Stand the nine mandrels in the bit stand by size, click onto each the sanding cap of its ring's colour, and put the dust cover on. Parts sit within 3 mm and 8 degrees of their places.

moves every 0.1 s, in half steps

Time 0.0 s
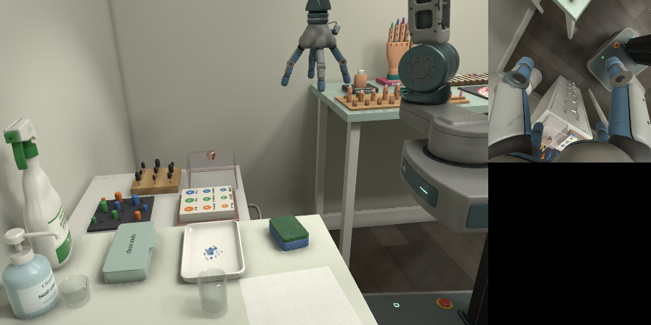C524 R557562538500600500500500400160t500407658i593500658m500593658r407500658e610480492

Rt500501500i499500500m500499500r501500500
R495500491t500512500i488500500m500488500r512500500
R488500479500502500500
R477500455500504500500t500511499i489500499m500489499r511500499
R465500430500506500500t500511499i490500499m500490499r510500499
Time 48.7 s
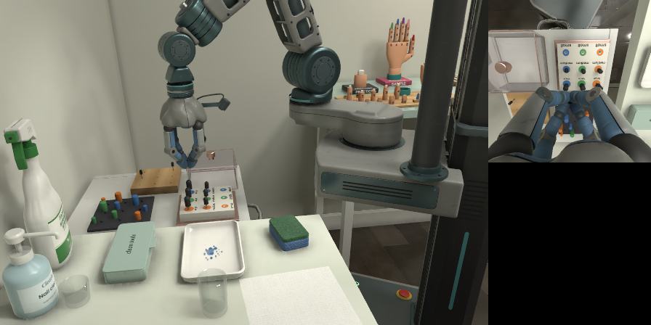C524 R470592460499600500436500423002t500490657i510500657m500511657r489500657e522485485

R588502431
R586510434
R578518439
R555524458
R530526478
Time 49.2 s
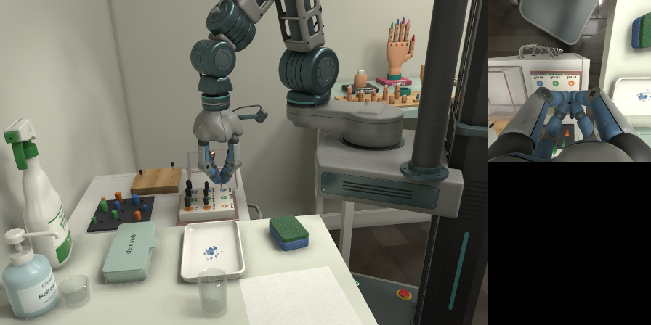C524 R489596445499600500436500423002t500490657i510500657m500511657r489500657e530482480

R512518491
hold
hold
R498500501
R498502501500498500500
R500512500
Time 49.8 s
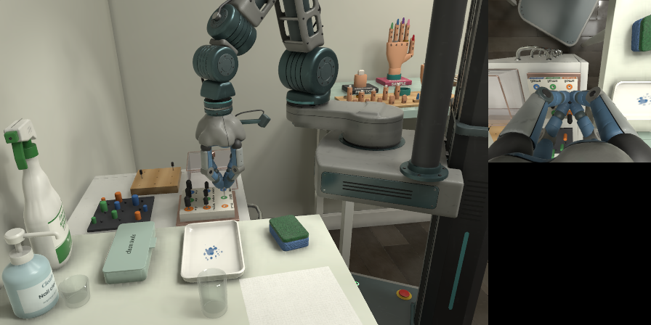C524 R490598445500600500436500423002t500490657i510500657m500511657r489500657e529483479

R500522500
R500532500
R500534500
R500528500
R500516500
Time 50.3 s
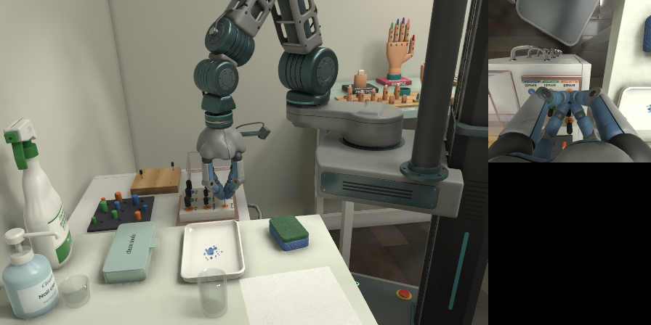C524 R490605445500600500437500423002t500490657i510500657m500511657r489500657e525485475

R500506500
R501502502
hold
hold
R500508500
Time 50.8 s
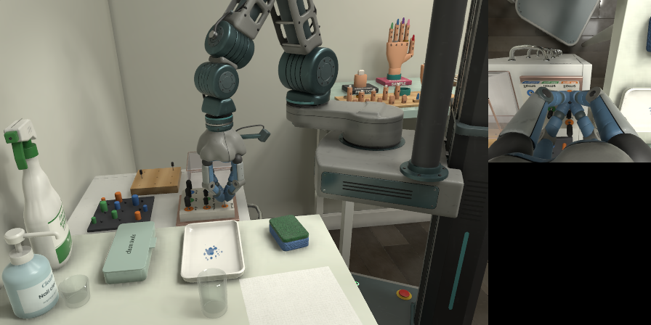C524 R490606445500600500437500423002t500490657i510500657m500511657r489500657e524485474

R500516500
R500516500
R500510500t500508496i487500493m499486492r513500493
Rt500503499i495500498m500495498r505500498
R500498500t500499500i501500500m500501500r499500500
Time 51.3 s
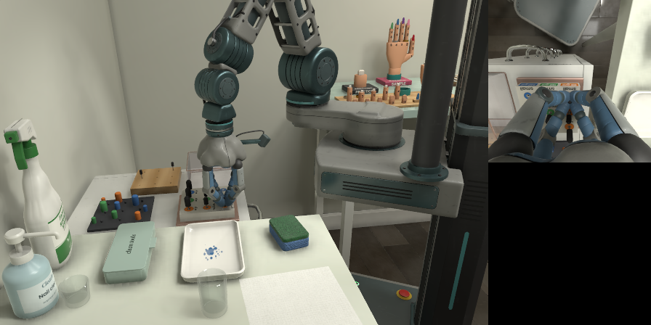C524 R490609445500600500437500423003t500489657i511500658m500512658r489500657e522486472

R500484500t500497500i503500500m500503500r497500500
R499468503t500495499i505500499m500505499r495500499
R489450517t500489499i511500499m500511499r489500499
R476440534t500491500m500508500r491500500
R462454559t500494501i506500501r494500501
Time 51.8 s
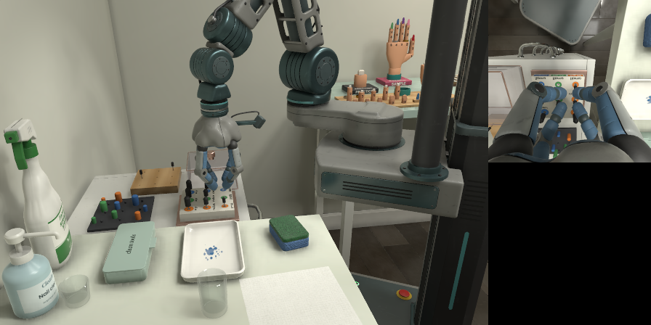C524 R487598450500600500437500423024t500479657i521500657m500522657r479500657e528483479

R451476574i502500501
R443492583500502500500
R442498586
R444500585
R444502585
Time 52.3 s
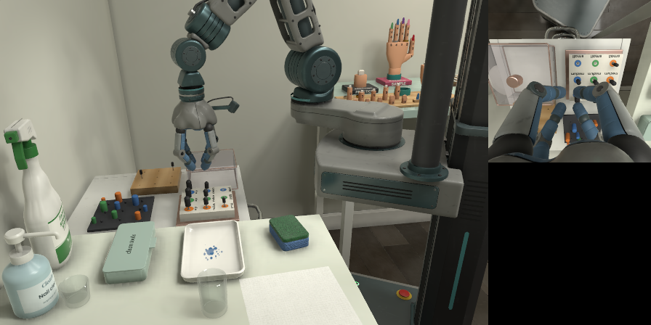C524 R472596472500600500436500423025t500478657i522500658m500522657r477500658e525484489

R444500585
R444500585
R442500586
R444500585500502500500
R445502580
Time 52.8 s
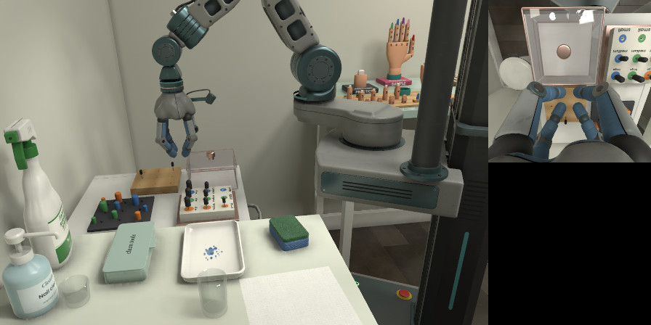C524 R456596494501600499436500424025t500478657i522500658m500522657r477500658e516489497

R449506575
R463510556
R476510534
R490506514
R497502503
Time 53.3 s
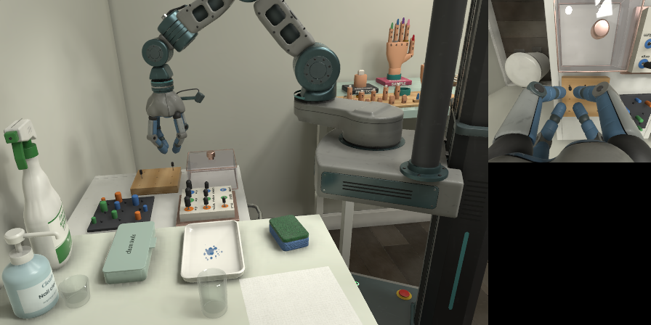C524 R449598505500600499436500424025t500478657i522500658m500522657r477500658e509494502

hold
hold
hold
R500516500
R502534499
